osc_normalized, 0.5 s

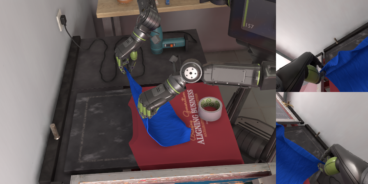R 511 -339 171, 8 -2 -100, 90 -43 8, 0, tips 16 39 123, 16 56 124, 7 45 63, -10 43 56, -22 42 51. L 646 -108 173, 19 -12 -97, -81 54 -23, 0, tips 16 -40 123, 16 -57 124, 6 -45 63, -10 -43 56, -22 -42 51. Camera 1164 428 946, -50 -55 -66, -68 72 -8

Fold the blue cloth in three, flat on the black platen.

[0.252, -0.145, -0.270, -0.053, -0.090, 0.002, 1.00, 0.000, 0.000, 0.000, 0.000, 0.000, 0.000, 0.000, 0.000, 0.000, 0.000, 0.000, 0.000, 0.000, 0.000, 0.000, 0.247, -0.146, -0.273, -0.081, -0.112, 0.009, 1.00, 0.000, 0.000, 0.000, 0.000, 0.000, 0.000, 0.000, 0.000, 0.000, 0.000, 0.000, 0.000, 0.000, 0.000, 0.000]
